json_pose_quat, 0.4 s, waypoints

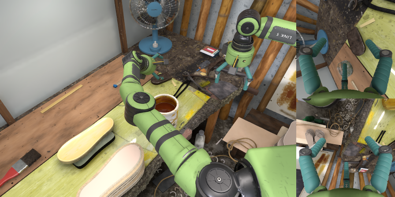R 476 26 201, 0 0 -100, 0 100 0, 102. L 741 280 88, 59 -48 -65, -81 -38 -45, 102. Camera -149 359 754, 72 -2 -70, -7 -100 -5
{"right": {"position": [0.476, 0.026, 0.201], "rotation": [0.000, 0.000, 1.000, 0.000], "gripper": 0.102}, "left": {"position": [0.741, 0.280, 0.088], "rotation": [0.012, 0.719, -0.556, 0.417], "gripper": 0.102}}

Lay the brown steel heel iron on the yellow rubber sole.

{"left": {"position": [0.767, 0.259, 0.090], "rotation": [0.009, 0.768, -0.467, 0.438]}}
